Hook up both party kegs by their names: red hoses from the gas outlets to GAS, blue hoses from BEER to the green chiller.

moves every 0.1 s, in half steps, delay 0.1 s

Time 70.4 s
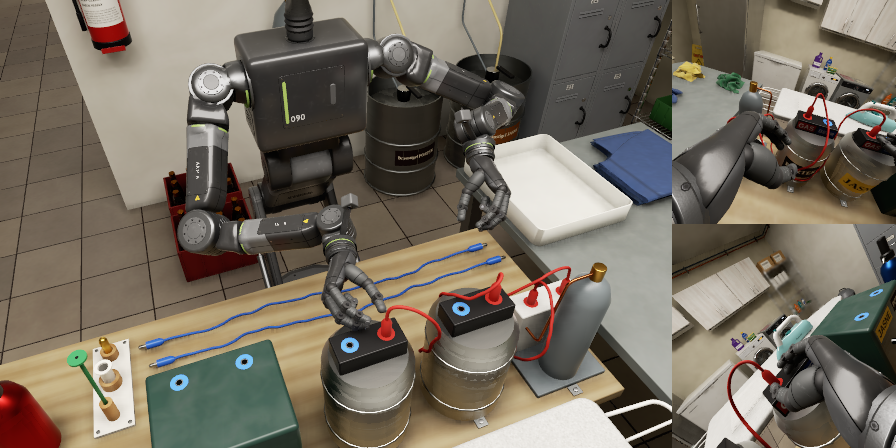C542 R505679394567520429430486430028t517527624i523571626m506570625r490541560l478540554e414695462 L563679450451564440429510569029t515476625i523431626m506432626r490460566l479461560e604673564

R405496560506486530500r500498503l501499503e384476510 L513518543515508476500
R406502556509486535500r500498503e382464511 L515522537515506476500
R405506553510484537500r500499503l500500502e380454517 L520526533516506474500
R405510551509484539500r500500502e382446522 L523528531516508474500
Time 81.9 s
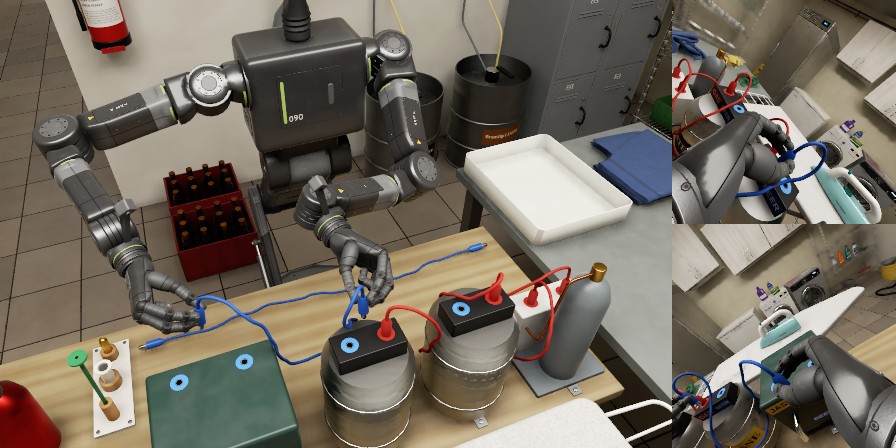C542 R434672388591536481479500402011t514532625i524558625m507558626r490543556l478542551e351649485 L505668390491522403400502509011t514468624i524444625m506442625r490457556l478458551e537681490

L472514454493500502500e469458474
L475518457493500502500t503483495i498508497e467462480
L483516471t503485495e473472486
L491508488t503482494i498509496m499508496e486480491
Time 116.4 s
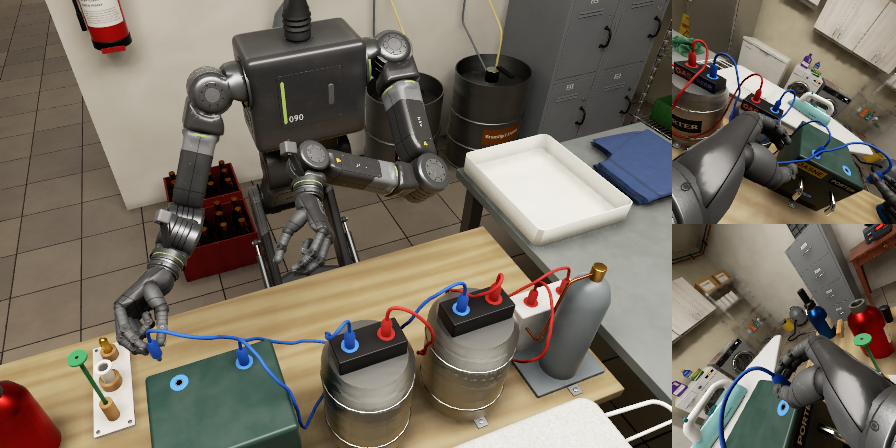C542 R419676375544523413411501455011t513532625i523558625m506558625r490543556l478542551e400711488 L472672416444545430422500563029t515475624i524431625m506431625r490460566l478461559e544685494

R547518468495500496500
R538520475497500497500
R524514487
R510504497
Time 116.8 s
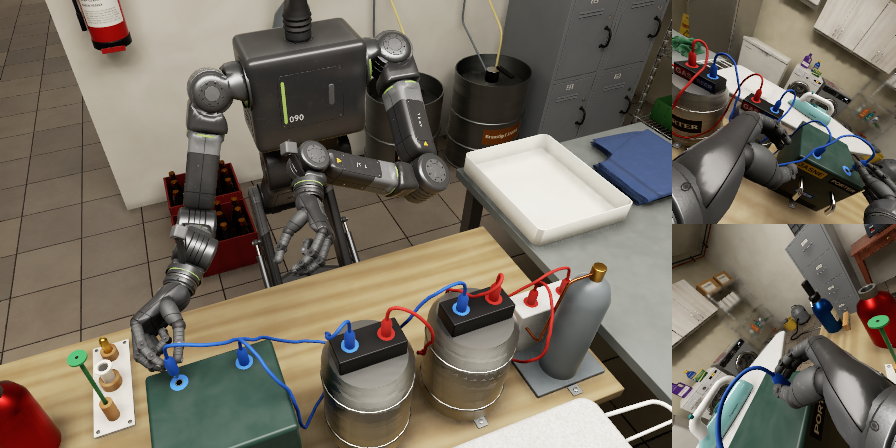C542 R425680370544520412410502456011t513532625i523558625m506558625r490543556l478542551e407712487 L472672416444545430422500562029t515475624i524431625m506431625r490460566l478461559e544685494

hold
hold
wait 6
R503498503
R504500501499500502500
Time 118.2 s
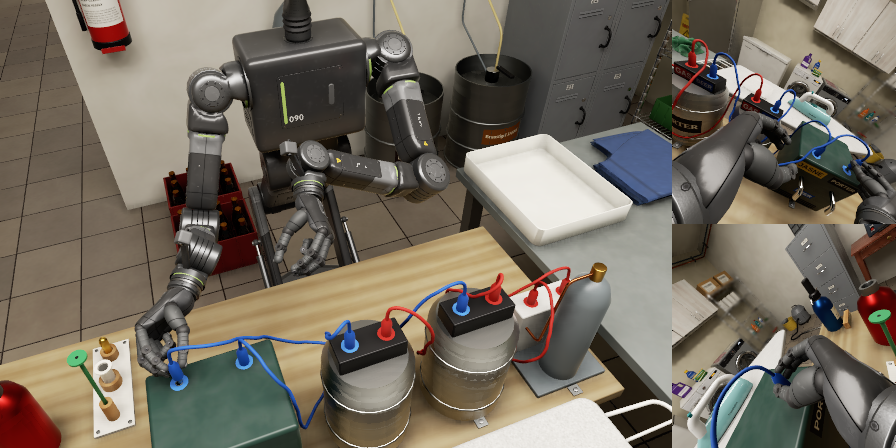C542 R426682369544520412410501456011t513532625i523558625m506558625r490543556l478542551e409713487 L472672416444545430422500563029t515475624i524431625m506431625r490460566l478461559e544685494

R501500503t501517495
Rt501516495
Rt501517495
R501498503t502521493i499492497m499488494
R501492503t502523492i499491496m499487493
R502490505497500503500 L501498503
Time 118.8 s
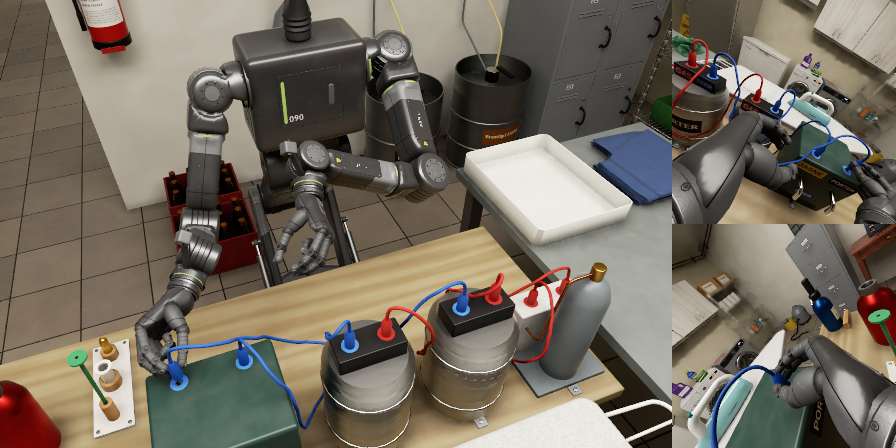C542 R426682370544520412410501456011t514532625i524558625m506558625r490543556l478542551e409713487 L472672416444545430422500563029t515475624i524431625m506431625r490460566l478461559e544685494

R505488510492500510500t501519493i498493497m500489494
R505492510490500511500t501516495i499495498m500490495
R504494508493500508500
R502500505
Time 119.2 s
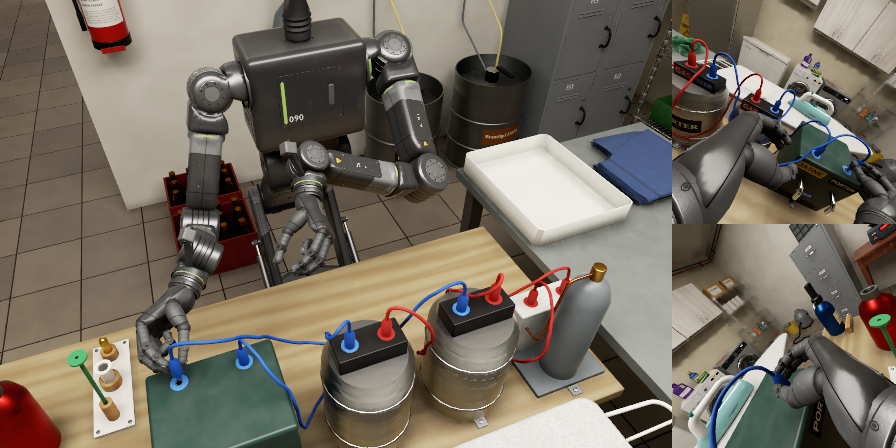C542 R426680371543519412410495456011t513532625i524558625m506558625r490543556l478542551e409714488 L472672416444545430422500563029t515475624i524431625m506431625r490460566l478461559e544685494

R501506503e494500504
R501508503
hold
hold
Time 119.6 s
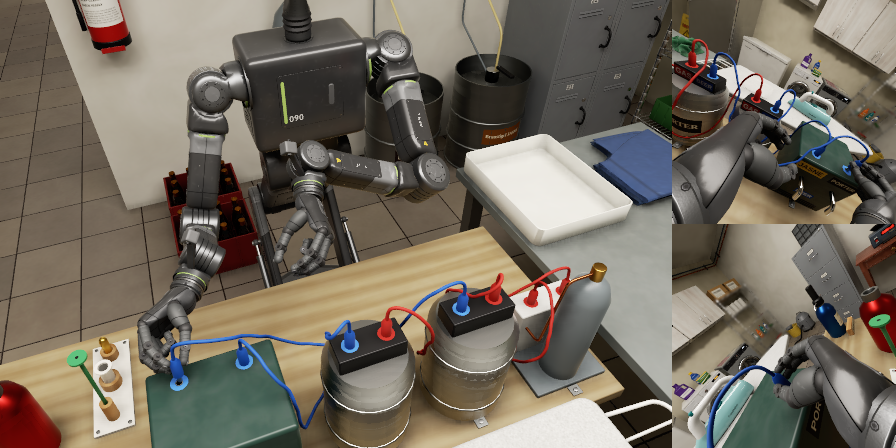C542 R426681371542518411411493456011t513532625i524558625m506558625r490543556l478542551e408714489 L472672416444545430422500563029t515475624i524431625m506431625r490460566l478461559e544685494

Rt501517494
Rt502520494i498493498m499489495
Rt502523492i498491497m499487494
R501496503
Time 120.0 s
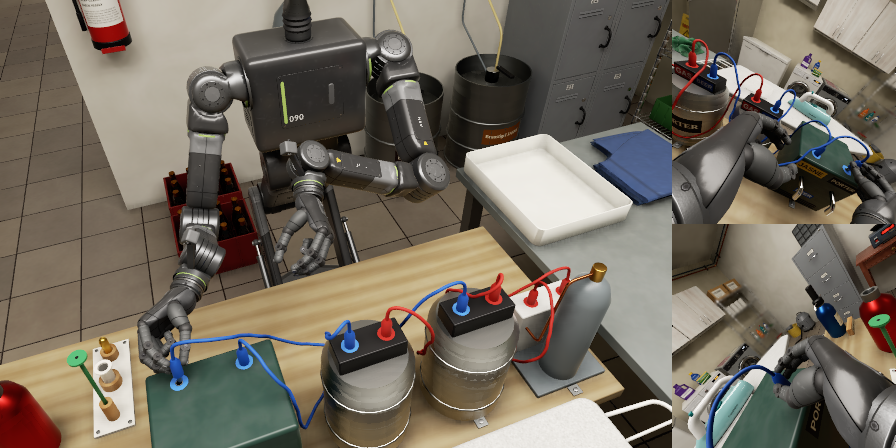C542 R426682371542518411411493456011t514532624i524558625m506558625r490543556l478542551e408714489 L472672416444545430422500563029t515475624i524431625m506431625r490460566l478461559e544685494

R502490501m500487493
R501488498
R500488494t501515495i498494498m500490495
hold
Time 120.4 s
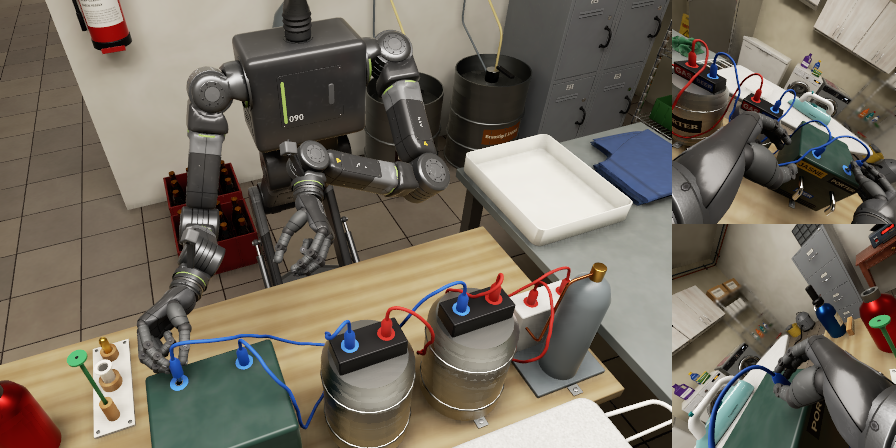C542 R426681371543519411411494456011t513532624i524558625m506558625r490543556l478542551e408714489 L472672416444545430422500563029t515475624i524431625m506431625r490460566l478461559e544685494

R501496498
R501502503t502516495
R501508503
hold
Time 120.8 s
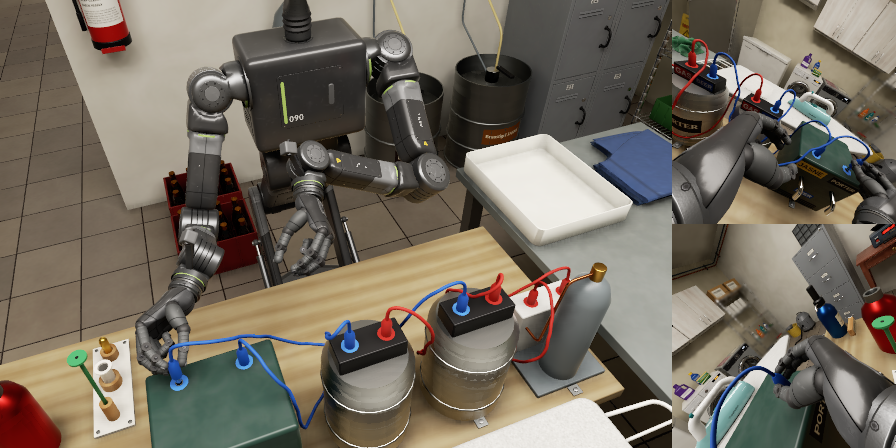C542 R426681370543519411411494456011t513532624i523558625m506558625r490543556l478542551e408713488 L472672416444545430422500563029t515475624i524431625m506431625r490460566l478461559e544685494

R501502503
hold
hold
R503504503t503525491i499490497m500486493
R503510503t504534485i498485494m499482490
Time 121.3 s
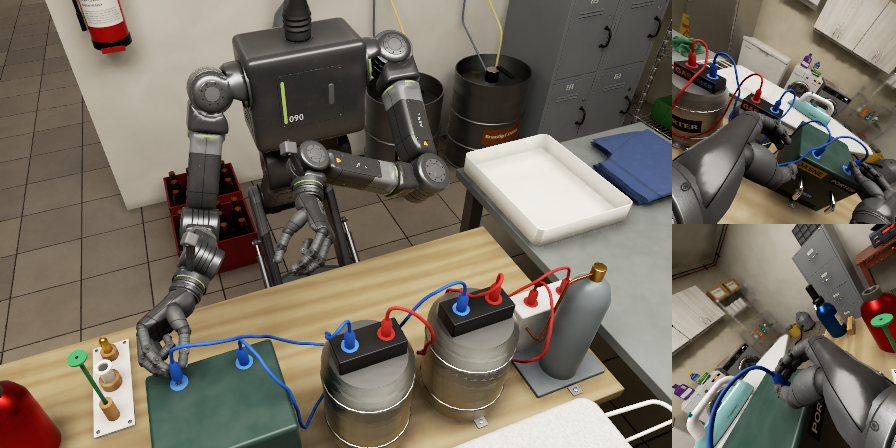C542 R426682370542519411411494456011t513532624i523558625m506558625r490543556l478542551e409714489 L472672416444545430422500563029t515475624i524431625m506431625r490460566l478461559e544685494

R503516503
R503518503t504535484m497481490
R504522501t505540480i496484493m494479488
R506526500t506543477i495482492m496477486
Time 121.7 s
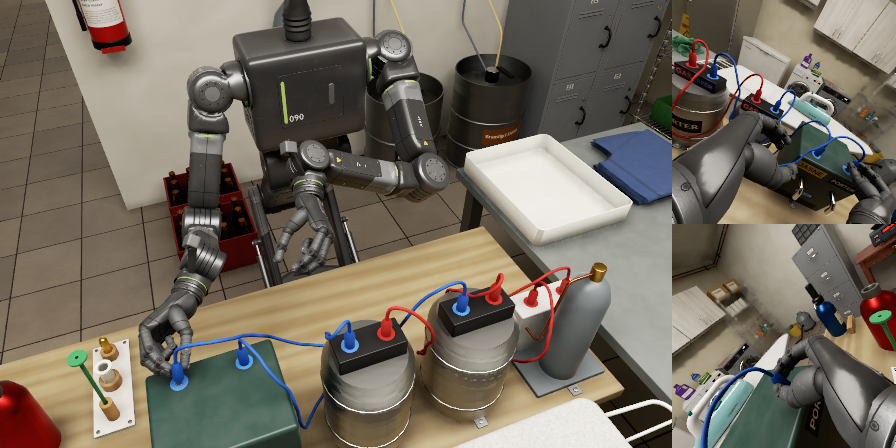C542 R427683370543518411411493456010t514532624i525557625m509558625r490543556l478542551e409714490 L472672416444545430422500563029t515475624i524431625m506431625r490460566l478461559e544685494

R509532499t507546473i494480490m498474484
R509532499t507545474
R509538499i493479490e501506509
R511542498t507546472m497476486
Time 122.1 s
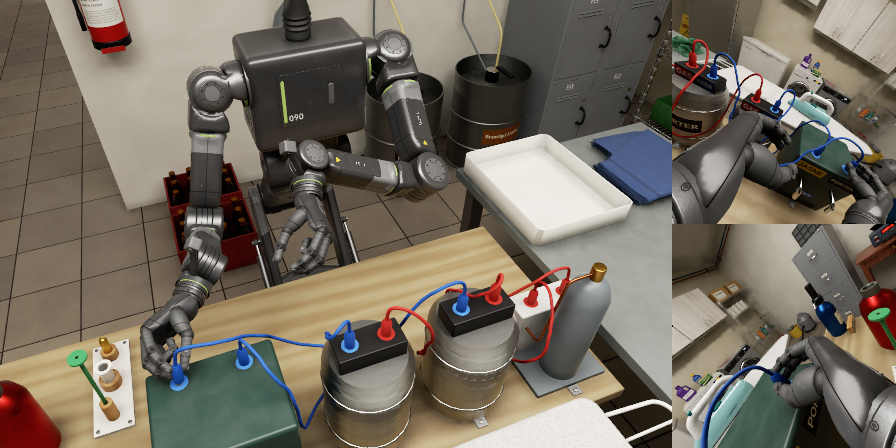C542 R427685370542516411410493456009t515534624i528557625m507559625r490543556l478542551e411715491 L472672416444545430422500563029t515475624i524431625m506431625r490460566l478461559e544685494

hold
hold
Rt506543473i493475488
R510534497
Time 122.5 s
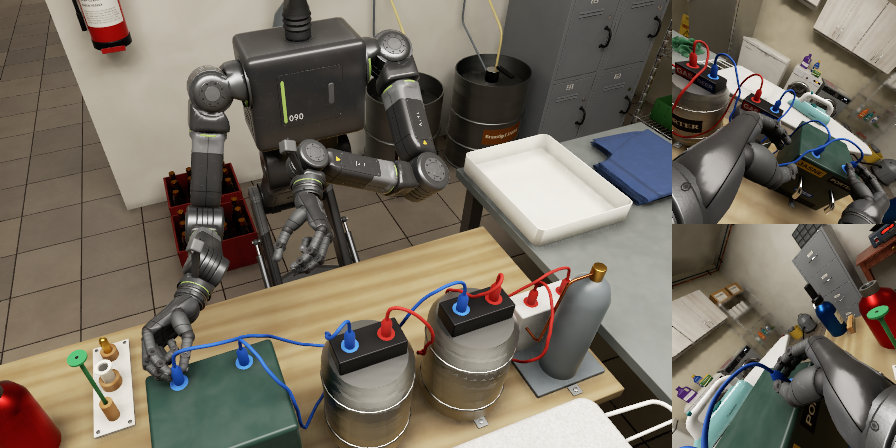C542 R427686370542515411410492456009t516537623i526561626m508561626r490543556l478542551e411715491 L472672417444545430422500563029t515475624i524431625m506431625r490460566l478461559e544685493

hold
R510528497
R507518498
R504508499
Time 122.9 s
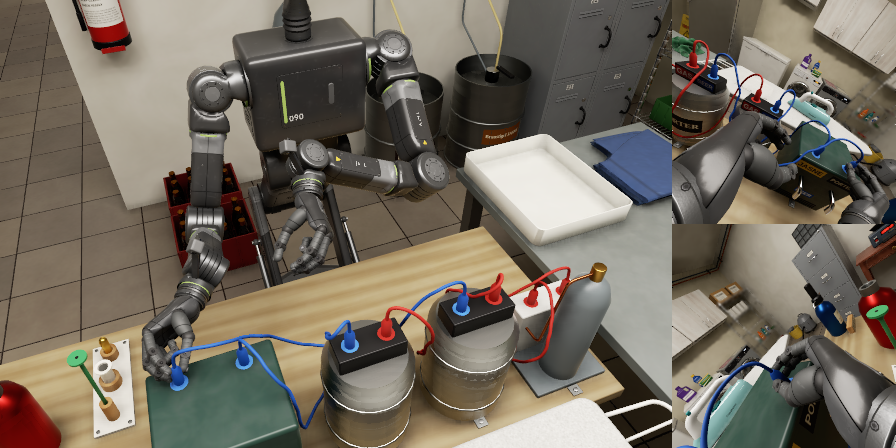C542 R427686370542516411410492456009t517537623i529561626m508561626r490543556l478542551e411715491 L472672416444545430422500563029t515475624i524431625m506431625r490460566l478461559e544685493

R503496499
R500490500
R502486501
R502486501
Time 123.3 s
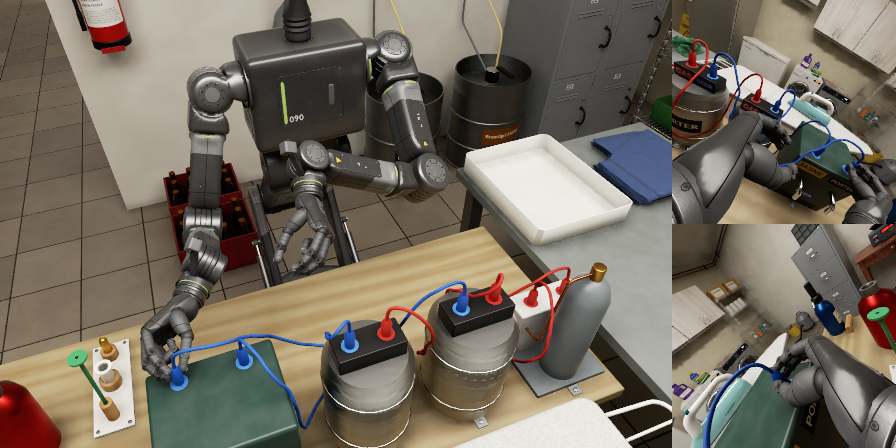C542 R427685370542519411411494456009t515536623i528560626m507561626r490543556l478542551e409715490 L472672416444545430422500563029t515475624i524431625m506431625r490460566l478461559e544685493

Rt506540477i492479491m497475487
Rt508543473i492477489m497473485
hold
Ri497474488
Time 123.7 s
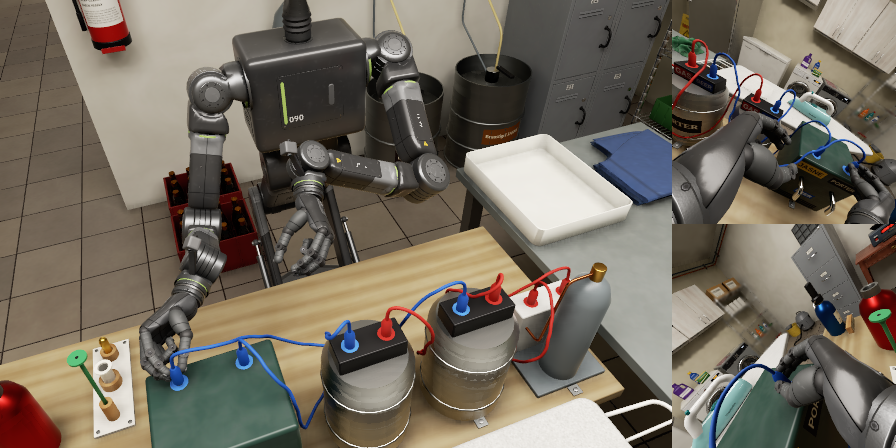C542 R427685370542519411411494456009t514537623i524560626m506561626r490543556l478542551e409714490 L472672416444545430422500563029t515475624i524431625m506431625r490460566l478461559e544685493

R501496503i495475488
R497502503498500495500
R495510502495500490500
R497518503
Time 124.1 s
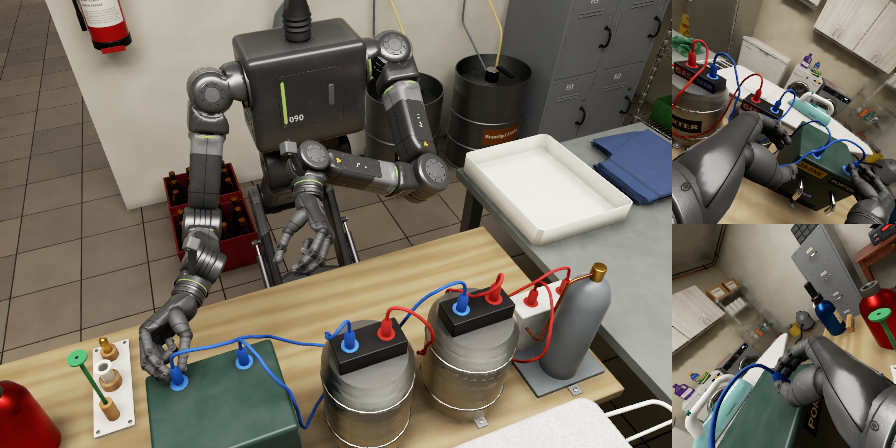C542 R426685370543517411410495456009t515536623i525560626m506560626r490543556l478542551e409715490 L472672416444545430422500563029t515475624i524431625m506431625r490460566l478461559e544685494

R502522501t507540477i495478490m498476487
R504528499t507543473i494476489m498474485e504504508
R507532498e504504508
R508536496t505545472i489476489m496472484e506504508
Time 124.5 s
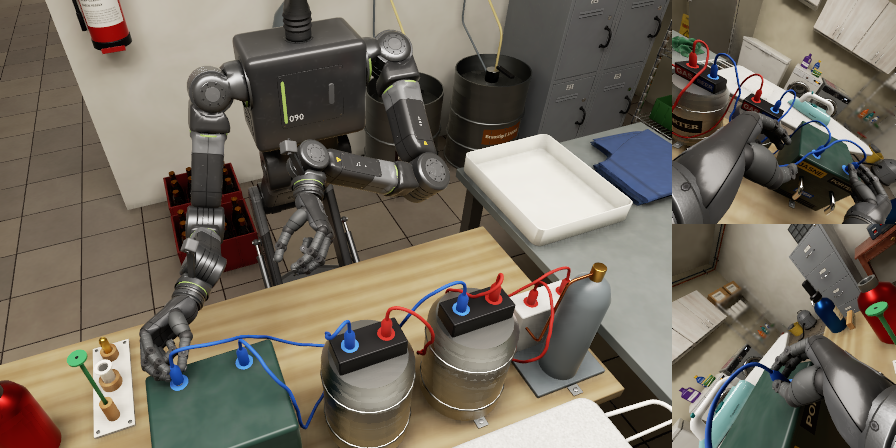C542 R426686370543513411410496456009t517536624i528560626m507560626r490543556l478542551e411716492 L472672416444545430422500563029t515475624i524431625m506431625r490460566l478461559e544685494

R510542495i492473487e511506510
R510542497e509506510
Re506504508
R510540495509500499500
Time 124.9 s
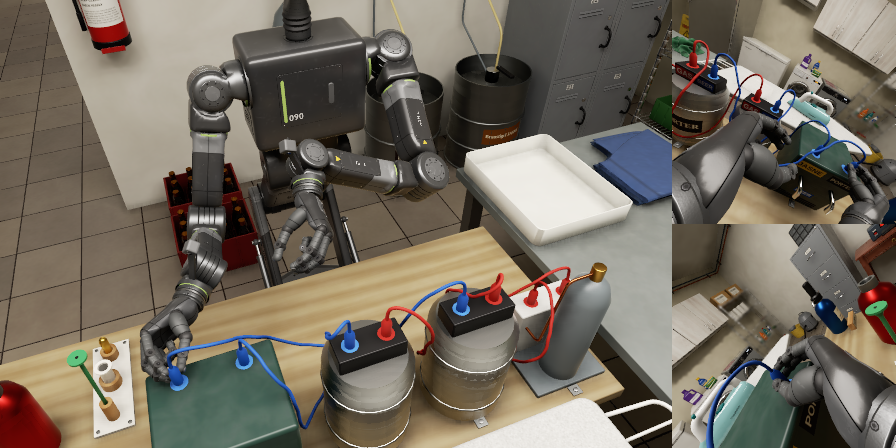C542 R426686370543511410410495456009t518538623i527562626m508561627r490543556l478542551e412716492 L472672417444545430422500563029t515475624i524431625m506431625r490460566l478461559e544685494

hold
hold
R503518497
R499504497
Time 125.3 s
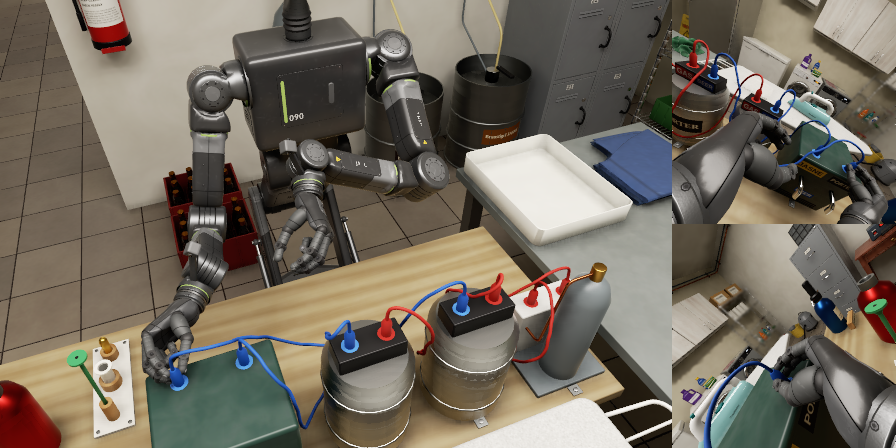C542 R426687370543512410410495456009t518538623i526562626m508561627r490543556l478542551e412716493 L472672416444545430422500563029t515475624i524431625m506431625r490460566l478461559e544685494

R498496499508500503500
R500490500507500505500
R503490499504500508500
R504492499502500507500
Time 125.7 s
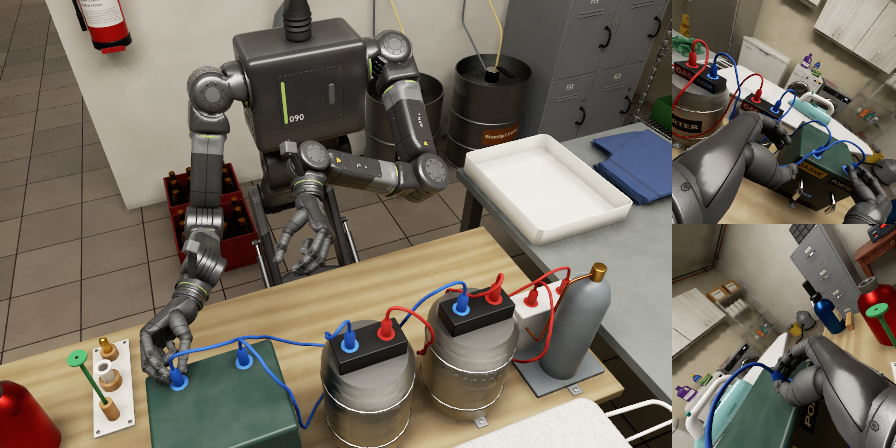C542 R426686370543516411410495456009t515537624i525560626m507560626r490543556l478542551e410715492 L472672416444545430422500562029t515475624i524431625m506431625r490460566l478461559e544685494

R504500499501500504500
R506508500
R509516499e501502503
R509522499
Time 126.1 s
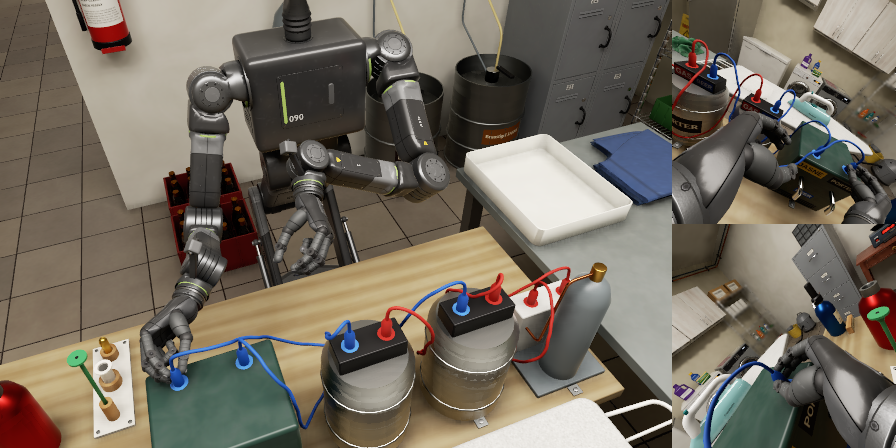C542 R426687370542517411411492456009t516537624i525561626m507560626r490543556l478542551e410715491 L472672416444545430422500563029t515475624i524431625m506431625r490460566l478461559e544685494

R510530497
R511536498
hold
hold
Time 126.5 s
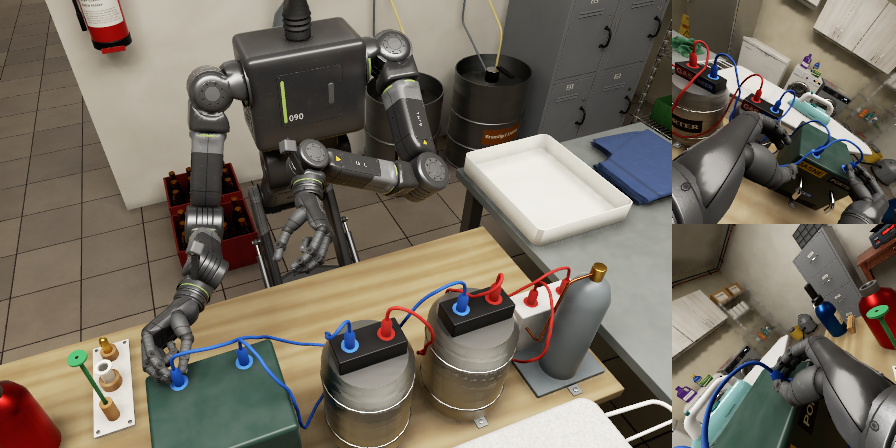C542 R427687370542515411410491456009t517537624i526561626m508560627r490543556l478542551e410715492 L472672417444545430422500563029t515475624i524431625m506431625r490460566l478461559e544685494

R510534495
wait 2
R508524496
R505514498
R503504499
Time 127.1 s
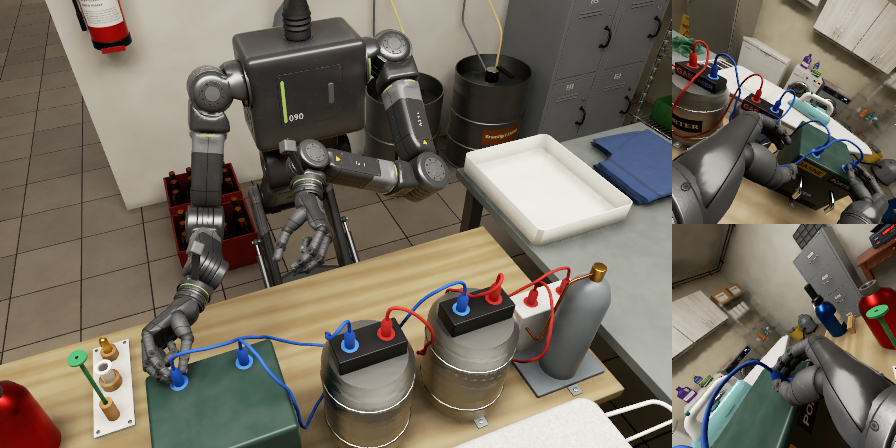C542 R426687370542516411410491456009t517537624i526561626m508560627r490543556l478542551e411716492 L472672416444545430422500563029t515475624i524431625m506431625r490460566l478461559e544685494

R501494498
R501490498
R501488498
R500488500
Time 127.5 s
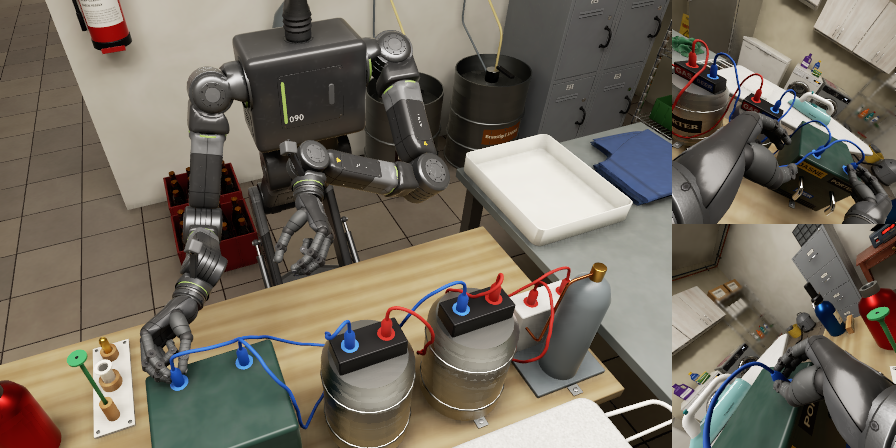C542 R426686370542518411411492456009t515537624i525560626m507560627r490543556l478542551e409715491 L472672416444545430422500562029t515475624i524431625m506431625r490460566l478461559e544685494

hold
R502490501
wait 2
R502498501t504525489i497486495m498485493 L516500514500494500500t500506500i500494500m500494500
R504506501t501500500i500499500m500499500 L535500527497486501500t500511500i500489500m500489500
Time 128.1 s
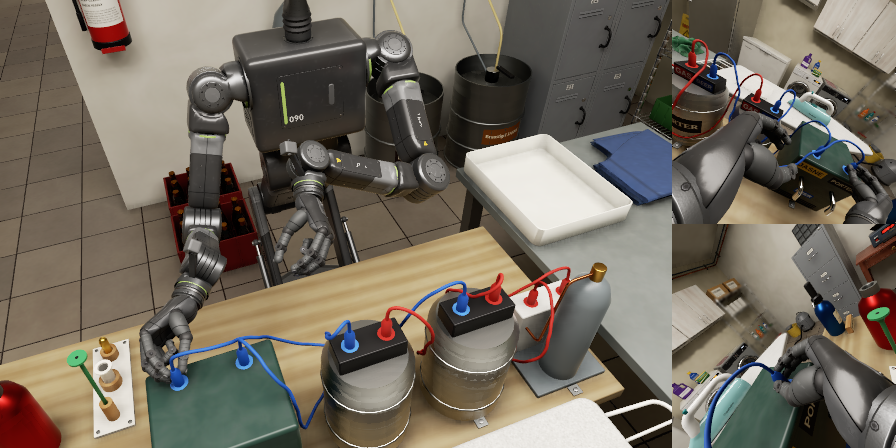C542 R426686370542519411411493456009t515536624i525560626m507560627r490543556l478542551e409715491 L472672416444545430422500562030t515476624i524431625m506431625r490460566l478461559e544685494

Rt500499500i500501500m501501500 L555500543496478501500i500490500m500490500
R503504503t500499500i500502500m501502500 L567502551493472502500e524522521
R501502504t499499499i499502499m500502499 L576504556493468502500e527520525
R496498511t499498499i499502499m500502499 L581504560491466501500e527520526
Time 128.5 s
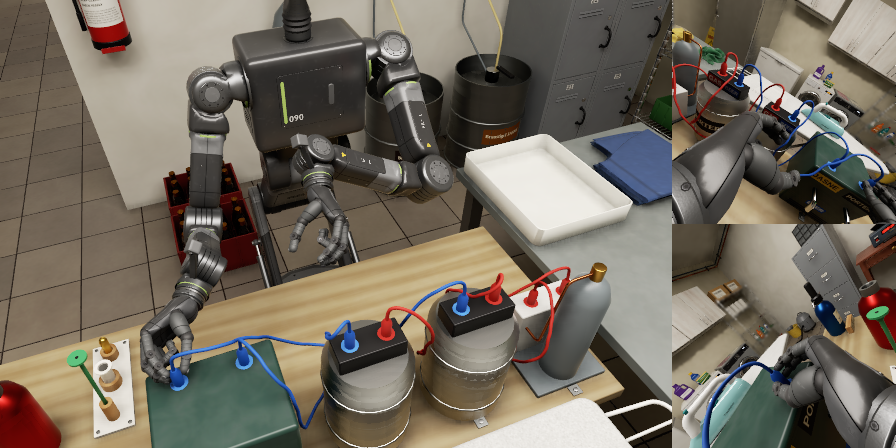C542 R426687370542518411411493456015t516533624i526564626m507563627r490543556l478542551e410715492 L485673425457542420412501548051t515486624i524420625m506420625r490460566l478461559e548690498

R489494526t499492500i499506499m500507499r500498503l501498502e477502517 L582502561491464501500e526522528
R481488546t500488500i499511499m500510499r500497504l500499502 L586504564491464501500e527520526
R485480571t500484501i499515500m499514499r500498506l501498506 L584502563493464502500e518530534
R495472592502498501500t500486500i499512500m499512499l500500504 L584502563493464502500e502550549
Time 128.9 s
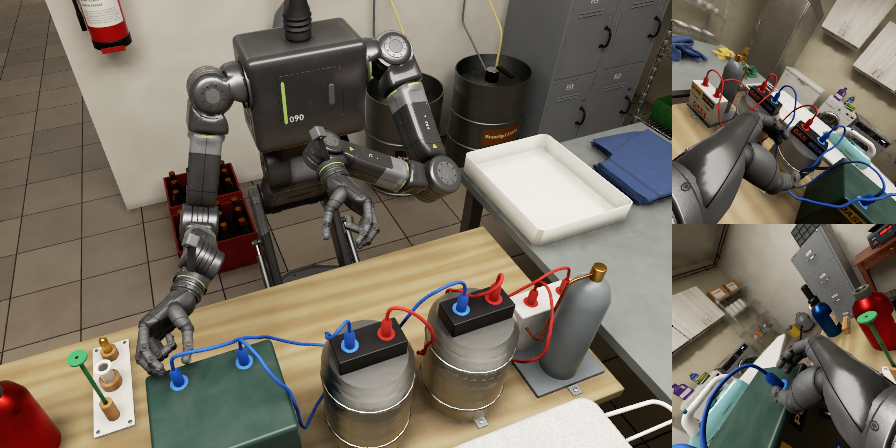C542 R424686376542518411411493456032t515525624i524572625m507571626r490540559l478541553e406716495 L499673434474537411404503529051t515486624i524420625m506420625r490460566l478461559e552693502

R518470604503496499500i500506500l500499502 L584502562493464502500e486566565
R539474605504496499500t500496500m500503500r500500502l500500502 L584504562491464501500e478570575
R559478604505496498500r500500502 L584504562492462499500e474568580
R569482599505494498500r500500502 L585506560492462499500e468564584
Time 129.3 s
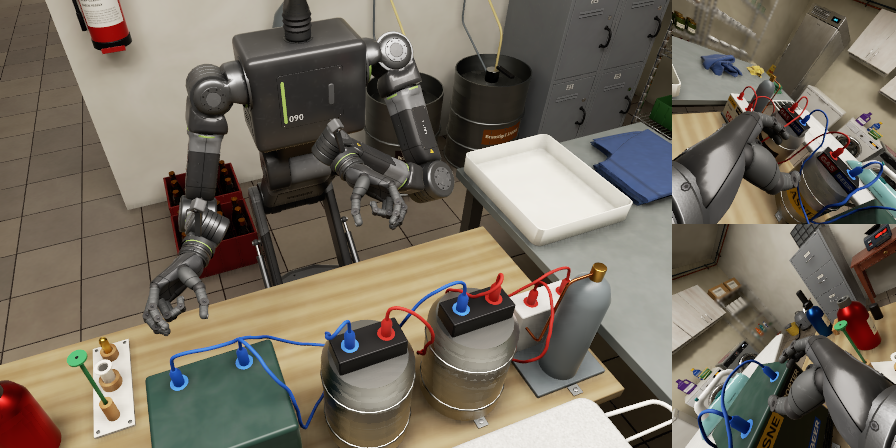C542 R428681395544520412411494454052t515513624i524580625m506580625r490540563l478540557e403718506 L515674446494533406400502507051t515486624i524420625m506420625r490460566l478461559e552703513

R578494579505494498500r500500502l500500502e525512537 L586506558491464501500e463558587
R588506558505494498500e517506517 L583506555491464501500e459554585
R600516546504494499500e513502498 L576506550491466501500e456544578
R605518546505494498500l501499501e514502490 L566506540494468500500e458532566
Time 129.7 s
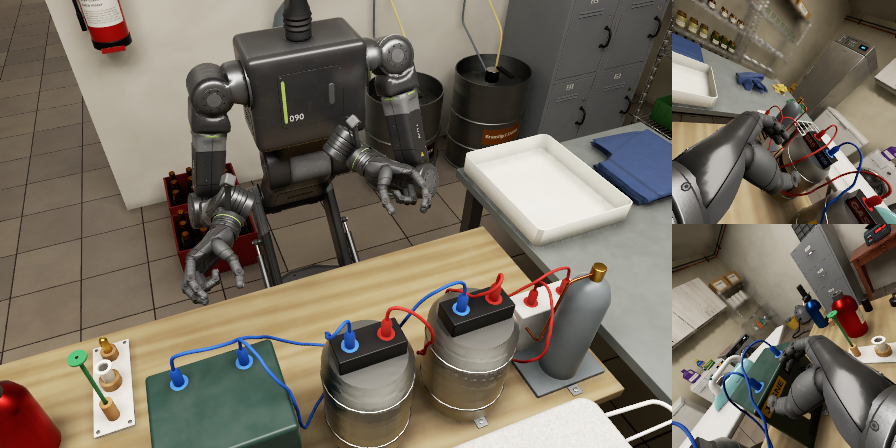C542 R443681409547522415413497451052t515513624i524580625m506580625r490540566l478540559e408721513 L532674457516528405401502484051t515486624i524420625m506420625r490460566l478461559e546714529

R595516544504494499500e515500488 L554506532496474501500e475520546
R580510539504496499500e513500488 L544504524496480501500
R552506527503496499500e505498485 L529502514496488501500
R531502515e496498486 L519502507498492499500
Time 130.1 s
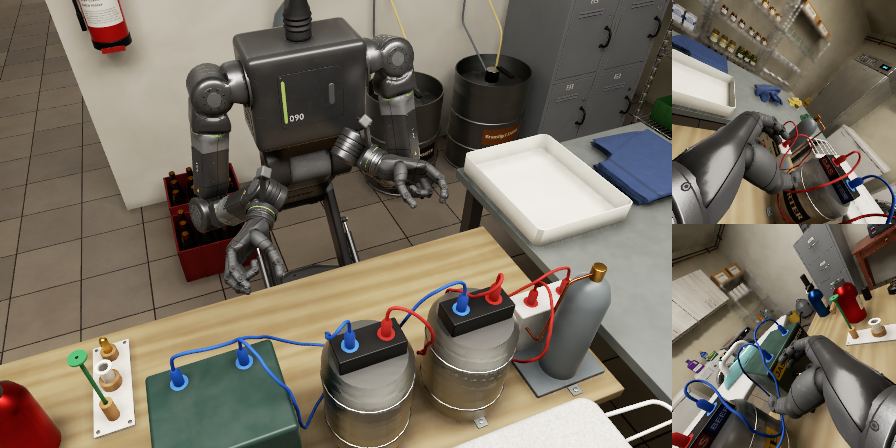C542 R459684417550524417414499449052t515513624i524580625m506580625r490540566l479539560e410721512 L542675463530525408405500469051t515486624i524420625m506420625r490460566l478461559e541719539

R513502507e493498491 L508502503500496500500
hold
hold
hold
